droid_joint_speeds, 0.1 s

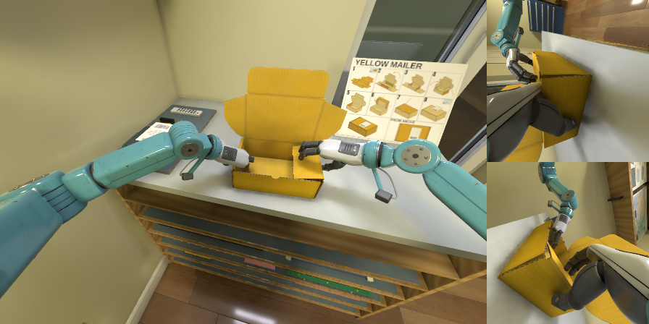R joints 66 38 -54 91 96 -42 -58, 599 -76 952, 44 36 -82, 7 90 43, 51, tips 15 13 125, 22 79 125, 4 80 126. L joints 62 44 -57 105 58 -50 -49, 594 144 906, 67 8 -73, -6 100 5, 4, tips 15 -39 124, 22 -58 125, 5 -59 125. Torso joints 255. Base. Head 14 43. Camera 167 20 1315, 71 18 -68, 25 -97 0

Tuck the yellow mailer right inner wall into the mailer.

[0.21, -0.11, -0.23, -0.09, -0.35, -0.24, -0.08, 0.56, 0.000, 0.010, 0.000, -0.010, -0.010, 0.000, -0.002, -0.012, 0.000, 0.00, -0.01, 0.00, 0.00, 0.00, 0.00, 0.00, 1.00, 0.000, 0.000, 0.000, 0.000, 0.000, 0.000, 0.000, 0.000, 0.000, 0.000, 0.000, 0.000, 0.00, 0.00, 0.00]
